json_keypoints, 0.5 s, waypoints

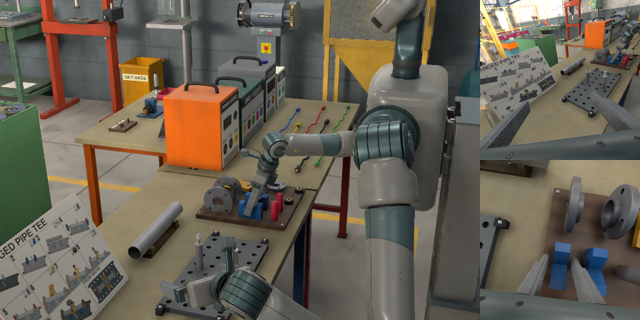R 541 -346 32, 33 0 -94, -1 -100 0, 48. L 428 424 261, 65 -65 -41, -71 -71 0, 128. Base. Camera -8 1430 986, 29 -88 -38, -95 -31 -1
{"right": {"points": [501.1, -345.6, 144.8, 541.3, -311.9, 31.7, 540.5, -379.9, 31.5]}, "left": {"points": [350.7, 501.3, 310.2, 375.8, 371.5, 261.3, 480.5, 476.2, 261.2]}, "base": [0.0, 0.0, 0.000]}

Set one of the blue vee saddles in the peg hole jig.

{"right": {"points": [500.3, -346.4, 134.7, 540.5, -332.8, 21.6, 540.2, -360.8, 21.6]}, "left": {"points": [350.5, 501.3, 310.3, 375.7, 371.5, 261.3, 480.3, 476.1, 261.3]}, "base": [0.0, -0.1, 0.000]}
